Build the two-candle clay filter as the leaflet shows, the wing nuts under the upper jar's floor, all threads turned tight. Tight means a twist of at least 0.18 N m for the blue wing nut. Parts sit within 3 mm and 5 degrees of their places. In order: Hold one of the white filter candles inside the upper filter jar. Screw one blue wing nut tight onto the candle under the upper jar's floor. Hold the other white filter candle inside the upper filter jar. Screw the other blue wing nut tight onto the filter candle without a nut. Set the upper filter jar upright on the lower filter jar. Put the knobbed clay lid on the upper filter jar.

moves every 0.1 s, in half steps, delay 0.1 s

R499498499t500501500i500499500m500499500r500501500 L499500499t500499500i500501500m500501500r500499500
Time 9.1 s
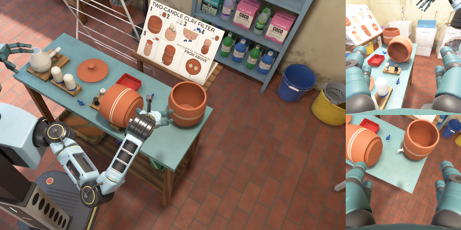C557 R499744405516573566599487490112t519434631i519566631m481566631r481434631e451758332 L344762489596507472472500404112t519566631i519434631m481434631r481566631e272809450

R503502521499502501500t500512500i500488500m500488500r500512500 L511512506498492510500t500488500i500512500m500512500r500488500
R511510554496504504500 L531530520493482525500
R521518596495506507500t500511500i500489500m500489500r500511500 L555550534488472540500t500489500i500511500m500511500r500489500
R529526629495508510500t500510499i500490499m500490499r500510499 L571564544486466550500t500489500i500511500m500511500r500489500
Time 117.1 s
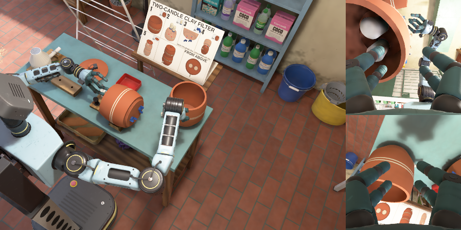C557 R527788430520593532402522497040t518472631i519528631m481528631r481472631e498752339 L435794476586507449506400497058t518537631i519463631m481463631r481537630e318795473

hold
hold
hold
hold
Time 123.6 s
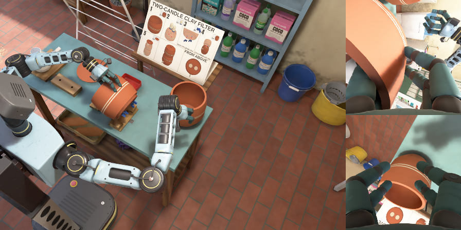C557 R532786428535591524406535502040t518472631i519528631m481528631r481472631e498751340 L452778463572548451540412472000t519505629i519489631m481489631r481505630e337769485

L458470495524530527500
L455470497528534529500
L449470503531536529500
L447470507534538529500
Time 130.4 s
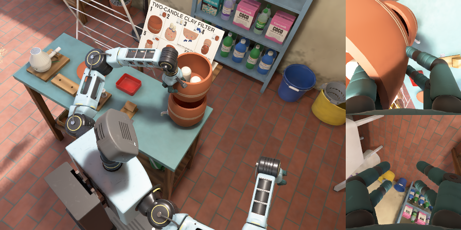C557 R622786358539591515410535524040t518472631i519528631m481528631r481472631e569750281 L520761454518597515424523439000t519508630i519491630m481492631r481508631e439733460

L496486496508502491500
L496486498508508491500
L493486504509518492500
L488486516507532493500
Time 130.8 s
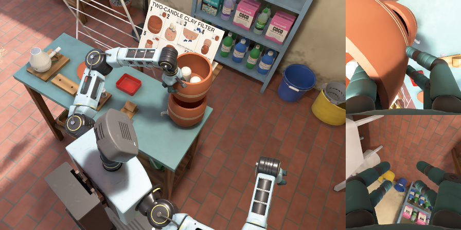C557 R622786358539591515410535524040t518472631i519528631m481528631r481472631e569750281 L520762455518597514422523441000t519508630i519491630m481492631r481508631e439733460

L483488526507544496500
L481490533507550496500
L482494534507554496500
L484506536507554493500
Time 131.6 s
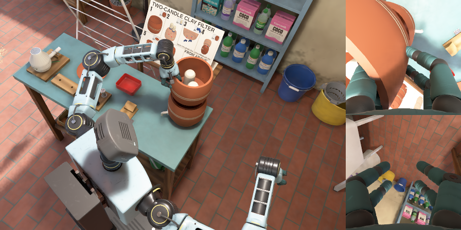C557 R622786358539591515410535524040t518472631i519528631m481528631r481472631e569750281 L517768464518598505403518484000t519508630i519491630m481492631r481508631e435739463

L496506498
hold
L496488496
hold
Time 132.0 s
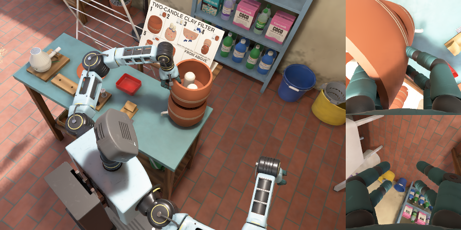C557 R622786358539591515410535524040t518472631i519528631m481528631r481472631e569750281 L517770464517598505403518485000t519508630i519491630m481492631r481508631e434740463

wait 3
L496484496
hold
hold
L496490496
L497496497499500487500
L496502498
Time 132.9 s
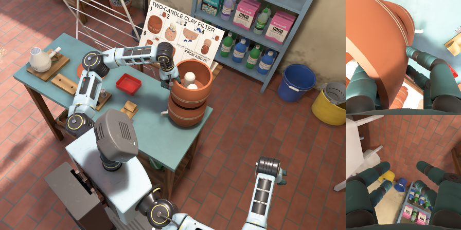C557 R622786358539591515410535524040t518472631i519528631m481528631r481472631e569750281 L517771464517598505403518485000t519508630i519491630m481492631r481508631e434740463

L496506498498500486500
L494506500499500487500
L496504498
L496498498
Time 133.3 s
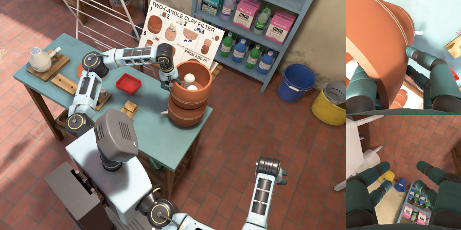C557 R622786358539591515410535524040t518472631i519528631m481528631r481472631e569750281 L517774464518598503403518485000t519508630i519491630m481492631r481508631e433742464

L497496497
hold
L496488496501500486500
hold
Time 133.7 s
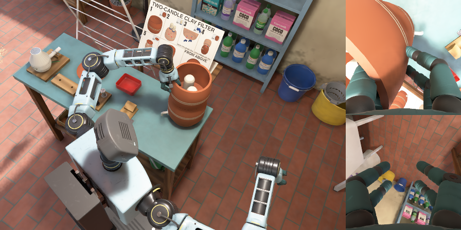C557 R622786358539591515410535524040t518472631i519528631m481528631r481472631e569750281 L517775464518598503403518485000t519508630i519491630m481492631r481508631e433743464

hold
L496486498499500487500
L496486498
hold
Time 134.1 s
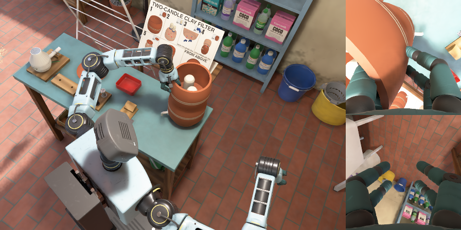C557 R622786358539591515410535524040t518472631i519528631m481528631r481472631e569750281 L517775464518598502403518484000t519508630i519491630m481492631r481508631e433743464

hold
L496486498
L494486500
L494488500
L494488500
L494488500
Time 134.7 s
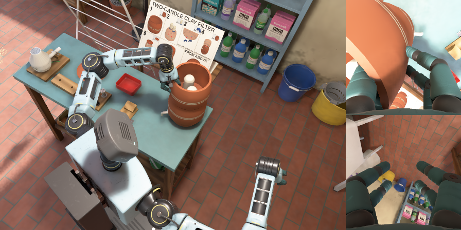C557 R622786358539591515410535524040t518472631i519528631m481528631r481472631e569750281 L517775465518598501403518484000t519508630i519491630m481492631r481508631e433743464

hold
hold
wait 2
L497500497500500500500t500479487i500532478m500532477r500466476
L497504497499500501500t500492496i500512494m500512494r500487494
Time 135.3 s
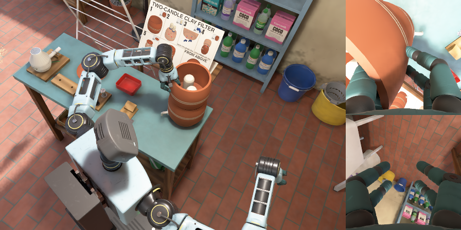C557 R622786358539591515410535524040t518472631i519528631m481528631r481472631e569750281 L517776465517598501403517484000t519508630i519491630m481491631r481508631e433743464

L497504497500500503500t500501500i500499500m500499500r500501500
L496504498497500503500t500504500i500497500m500497500r500504500
L497506500497500503500t500505500i500496499m500496499r500505500
L497506500497500503500t500519500i500484499m500483499r500519499
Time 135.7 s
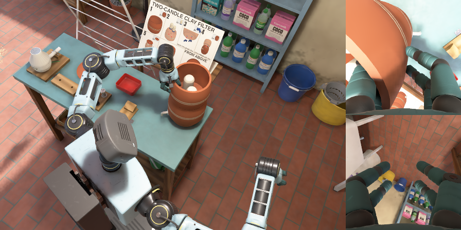C557 R622786358539591515410535524040t518472631i519528631m481528631r481472631e569750281 L517776465514599501402514485008t519511630i519487631m481488631r481511631e435743464

Lt500519501i500477499m500477499r500521500
L497496500i500483500r500516500
L497486500i500492500m500491500
L500472500m500499500
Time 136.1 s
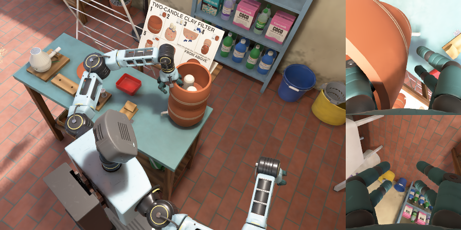C557 R622786358539591515410535524040t518472631i519528631m481528631r481472631e569750281 L517776465514599500402514484044t519529631i519469630m481467630r481530631e435743463

L504450499
L507430499
L508410500
L503396503500498500500e531450478
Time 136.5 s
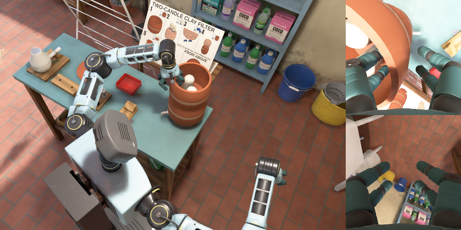C557 R622786358539591515410535524040t518472631i519528631m481528631r481472631e569750281 L518767465514599500402514484045t519530631i519469631m481469631r481530631e439739462

L482398516500486497500e508452482
L454412533498470494500
L422440554495452491500
L398468572492436491500
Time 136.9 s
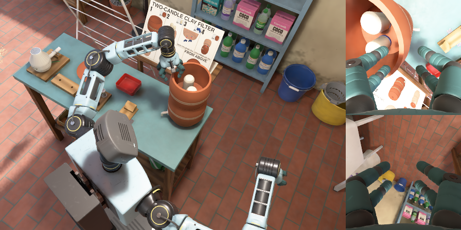C557 R622786358539591515410535524040t518472631i519528631m481528631r481472631e569750281 L514752469516599501405515472045t519530631i519469631m481469631r481530631e437733460

L386496583491428492500
L382518587491424492500
L380536588489422494500
L380548588489422497500
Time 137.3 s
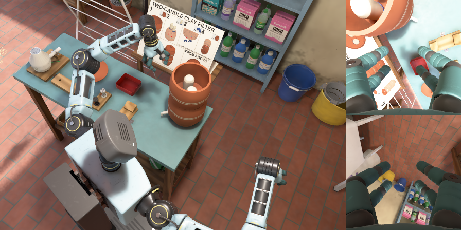C557 R622786358539591515410535524040t518472631i519528631m481528631r481472631e569750281 L496753483520598503425517436045t519530631i519469631m481469631r481530631e421737463

L380558588489422497500
L380564588490422498500
L379572586490422498500e417536485
L380578585492422500500
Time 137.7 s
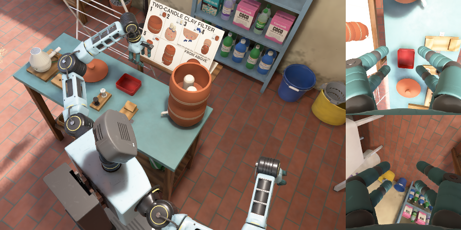C557 R622786358539591515410535524040t518472631i519528631m481528631r481472631e569750281 L477763498520598505459513410045t519530631i519469631m481469631r481530631e406744462

L379582584492420500500
L379586584493420501500
L376588581494420500500
L376590578494422500500
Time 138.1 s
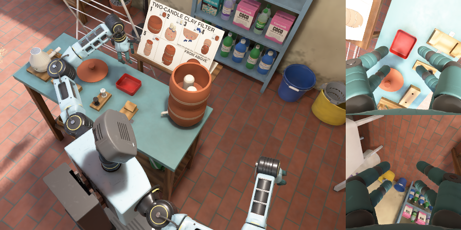C557 R622786358539591515410535524040t518472631i519528631m481528631r481472631e569750281 L459777512517598508502508400045t519530631i519469631m481469631r481530631e396750459

L375592576496422498500
L375592573497422500500
L374592572499422499500
L371592569500420497500
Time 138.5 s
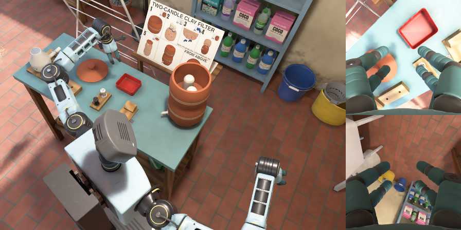C557 R622786358539591515410535524040t518472631i519528631m481528631r481472631e569750281 L439792524514598512544505410045t519530631i519469631m481469631r481530631e389754455

L370590565502420496500
L369588560503422495500
L375580555505426493500
L382572548503432492500
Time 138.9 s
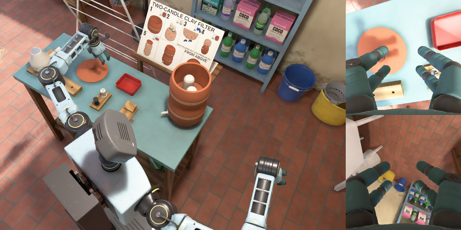C557 R622786358539591515410535524040t518472631i519528631m481528631r481472631e569750281 L419806535510598517577503437045t519530631i519469631m481469631r481530631e386756453

L397560538503442492500
L416546529505452493500
L445530517506468495500
hold
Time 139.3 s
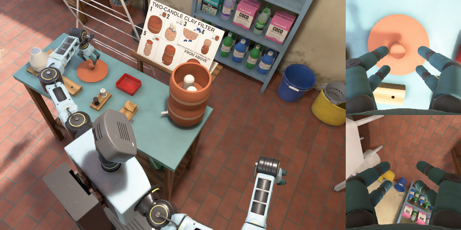C557 R622786358540591515410535524040t518472631i519528631m481528631r481472631e569750281 L404815541509597521592500461045t519530631i519469631m481469631r481530631e386757453

L489504502
hold
hold
L500498497500500500500
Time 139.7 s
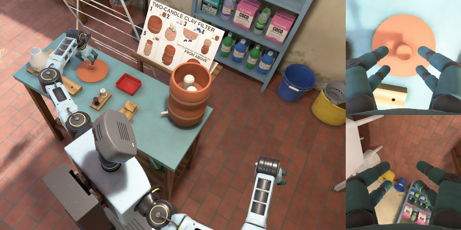C557 R622786358540591515410535524040t518472631i519528631m481528631r481472631e569750281 L403816541509597523593500464045t519530631i519469631m481469631r481530631e385758453

L500500497
L501512499
L501528499
L503546500
L503558500499500501500
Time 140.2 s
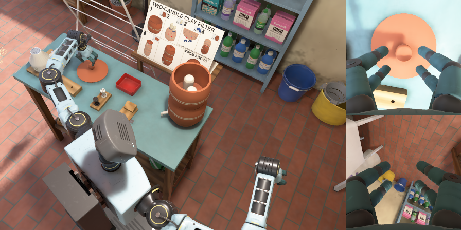C557 R622786358540591515410535524040t518472631i519528631m481528631r481472631e569750281 L403819541509597523593500464045t519530631i519469631m481469631r481530631e386758453

L501560499
L500556497
L500542497
L500530497
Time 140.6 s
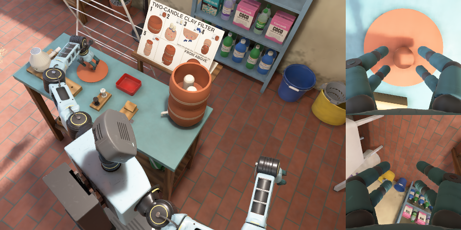C557 R622786358540591515410535524040t518472631i519528631m481528631r481472631e569750281 L404829542508597522593500464045t519530631i519469631m481469631r481530631e388760455

hold
hold
hold
hold
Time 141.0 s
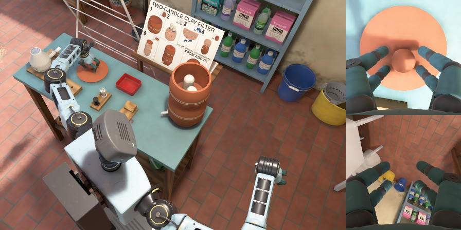C557 R622786358540591515410535524040t518472631i519528631m481528631r481472631e569750281 L403831541508597522593500464045t519530631i519469631m481469631r481530631e389760455

hold
hold
hold
L501500499
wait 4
Lt499489500i500511500m500511500r500488500
hold
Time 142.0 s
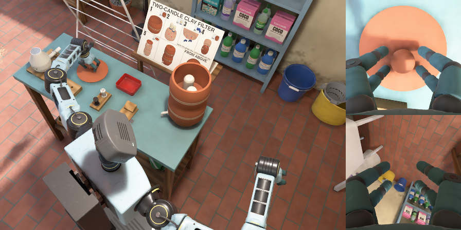C557 R622786358540591515410535524040t518472631i519528631m481528631r481472631e569750281 L404831542508597522593500464042t519528631i519471631m481470631r481529631e389760455

Lt500489500i500511500m500511500r500488500
Lt500489500i500511500m500511500r500489500
Lt500496500i500509500m500510500r500495500
Lt500501500i500499500m500501500r500499499
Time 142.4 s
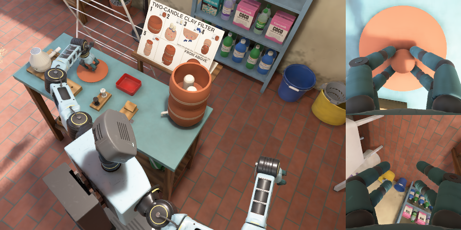C557 R622786358540591515410535524040t518472631i519528631m481528631r481472631e569750281 L404831542508597522593500464019t519516631i519482631m481480632r481518632e389760455

Lt500490496i500516493m500518493r500481492
Lt500478489i500532482m500533481r500464480
Lt500470482i500542470m500543469r500455468
Lt500472483i500540472m500542470r500458469
L500492497t499477487i500537476m500539475r500461473
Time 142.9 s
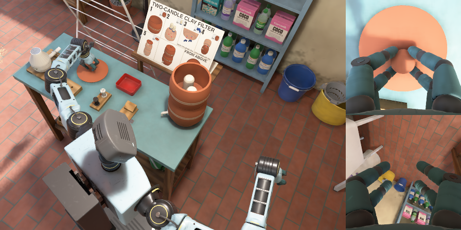C557 R622786358540591515410535524040t518472631i519528631m481528631r481472631e569750281 L404832542508597522593500464012t520513629i519485629m481483630r481516631e389761455

L500486497t499483492i500529483m500531482r500467480
L500474497t498484493i500528485m500530483r500469482
L500462497
L514446495501502499500
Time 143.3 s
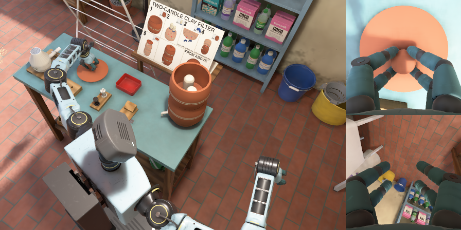C557 R622786358540591515410535524040t518472631i519528631m481528631r481472631e569750281 L404830542508597522593500464012t520513629i519485629m481483630r481516631e389760455

L539428495503506500500t499482491i500530482m500532481r500466479
L569412490503510500500t499479489i500534479m500536478r500463476
L594400483501512499500t499476487i500537475m500539473r500460471
L609390472501516499500t498476486i500539473m500541471r500458469
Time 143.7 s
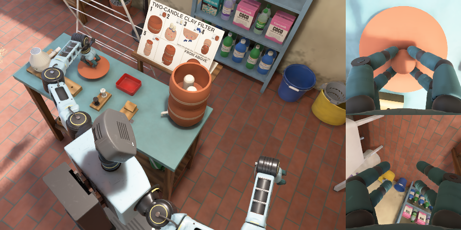C557 R622786358540591515410535524040t518472631i519528631m481528631r481472631e569750281 L410820541509597523592500461012t520513629i519485630m481483630r481515631e387758454

L614384463503516497500
L615380454501518499500
L611378447501518499500
L608376441501518499500
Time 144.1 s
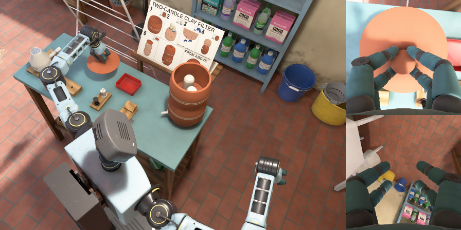C557 R622786358540591515410535524040t518472631i519528631m481528631r481472631e569750281 L428802536512597523588500453011t520512629i519485629m481484630r481515630e388756455

L607378437501518499500
L606378433501518499500
L608380428501518499500
L608384426501516499500
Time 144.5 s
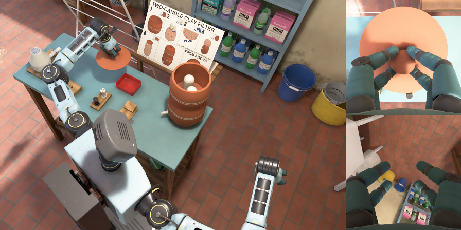C557 R622786358540591515410535524040t518472631i519528631m481528631r481472631e569750281 L445784526514596523583501445011t520512629i519485629m481484630r481515630e392753457

L608386423500516497500e552464523
L609390421500518497500e561458523
L611392417500518497500
L613398416501518499500
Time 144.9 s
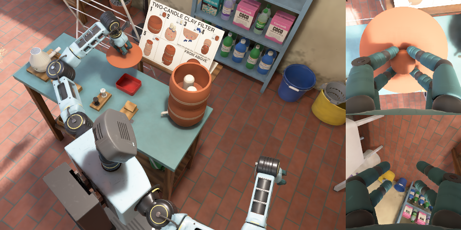C557 R622786358540591515410535524040t518472631i519528631m481528631r481472631e569750281 L462766515517596522578500438011t520512629i519485629m481484630r481515630e400747460

L616402413501518499500
L618408413500518500500
L621414411500518500500
L624424411500518497500e591438497
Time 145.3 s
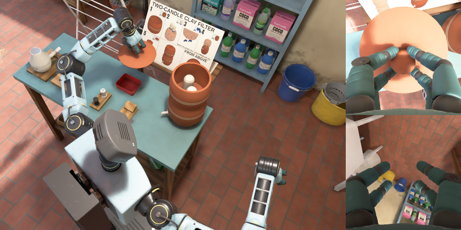C557 R622786358540591515410535524040t518472631i519528631m481528631r481472631e569750281 L480752502519596521572501430011t520512629i519485629m481484630r481515630e414740463

L629432410500518497500e594436489
L631440410500518497500e596430479
L635450412501518499500e602438471
L639462416501516499500
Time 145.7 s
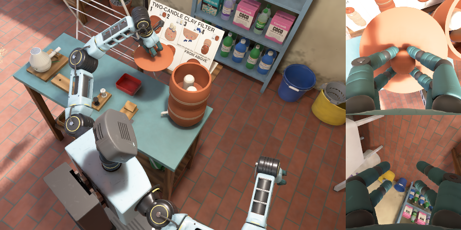C557 R622786358540591515410535524040t518472631i519528631m481528631r481472631e569750281 L501742488522596518565500424011t520512629i519485629m481484630r481515630e429730460

L642474419503516497500t498477487i501538472m501541470r501459469
L639488425502516496500i501538472m501541470r501459469
L630500433502514496500i501538472m501541470r501459469
L614510444500512497500i501538473m501541471r501459470
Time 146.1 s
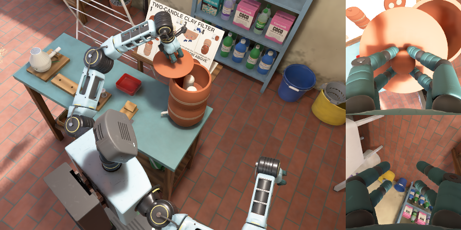C557 R622786358539591515410535524040t518472631i519528631m481528631r481472631e569750281 L524738475524596517558501418011t520512629i519485629m481484630r481515630e447724453

L594516459500510497500i501538473m501541471r501459470
L568516471501508499500i501538473m501541471r501459470
L538512485i501538472m501541470r501459469
Li501538472m501541470r501459469
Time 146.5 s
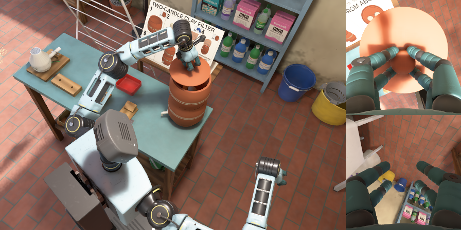C557 R622786358539591515410535524040t518472631i519528631m481528631r481472631e569750281 L539741468525596516553501415011t520512629i519485629m481484630r481515630e459724448

Li501538472m501541470r501459469
Li502538473m501541470r501459470
L496496498i502538473m501541470r501459470
Lt498477488i502538473m502541470r502459470
